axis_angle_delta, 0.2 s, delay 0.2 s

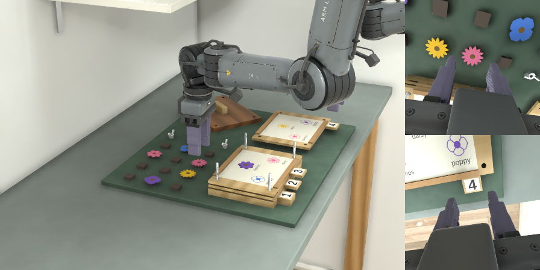R 167 -261 93, 0 0 -100, 0 -100 0, 44. L 405 64 67, 0 0 -100, 6 -100 0, 47. Base. Camera -207 1351 737, 39 -83 -41, -91 -42 -1

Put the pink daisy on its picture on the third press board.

right position: 0.0 0.0 0.0
left position: 0.0 0.0 -2.1; rotation: -0.11 -0.97 0.22 0.2
base: 0.0 0.0 0.0
